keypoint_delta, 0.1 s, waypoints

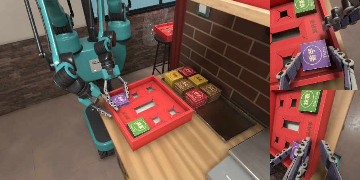R -139 597 549, 54 84 10, -74 53 -42, 29. L -112 611 640, 25 84 -49, -89 0 -46, 78. Camera 673, -3 66 75, 100 5 0

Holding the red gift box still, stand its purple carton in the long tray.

R500500500488509493510493506 L500499499536502519464501483
